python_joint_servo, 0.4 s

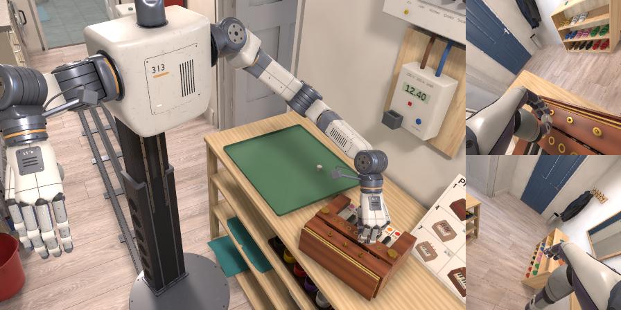R joints 116 95 -83 132 -101 95 -127, 391 -410 577, 0 0 -100, 94 -34 0, 96, tips 15 -12 123, 21 106 124, 4 106 125, -13 107 122, -28 104 102. L joints 30 41 -36 75 68 -51 -32, 597 296 170, -1 0 -100, -78 63 0, 12, tips 15 -32 124, 24 -58 126, 6 -60 125, -10 -43 56, -22 -41 51. Torso joints 912. Base. Camera 905 -492 1056, -59 53 -61, 66 75 0
right.servo_j([2.018, 1.656, -1.452, 2.303, -1.758, 1.650, -2.216])
right.gripper.move(0.096)
right.move_thumb(0.015, -0.012, 0.123)
right.move_index(0.021, 0.106, 0.124)
right.move_middle(0.004, 0.106, 0.125)
right.move_ring(-0.013, 0.107, 0.122)
right.move_little(-0.028, 0.104, 0.102)
left.servo_j([0.526, 0.718, -0.630, 1.301, 1.192, -0.896, -0.553])
left.gripper.move(0.012)
left.move_thumb(0.015, -0.032, 0.124)
left.move_index(0.024, -0.058, 0.126)
left.move_middle(0.006, -0.060, 0.125)
left.move_ring(-0.010, -0.043, 0.056)
left.move_little(-0.022, -0.041, 0.051)
torso.move(0.912)
base.move(0.000, 0.000, 0.000)

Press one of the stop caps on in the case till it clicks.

right.servo_j([2.019, 1.658, -1.452, 2.303, -1.757, 1.649, -2.216])
left.servo_j([0.603, 0.632, -0.657, 1.161, 1.236, -0.918, -0.714])
left.gripper.move(0.000)
left.move_thumb(0.017, -0.050, 0.118)
left.move_index(0.022, -0.048, 0.122)
left.move_middle(0.005, -0.052, 0.122)
left.move_ring(-0.010, -0.042, 0.056)
left.move_little(-0.021, -0.041, 0.051)
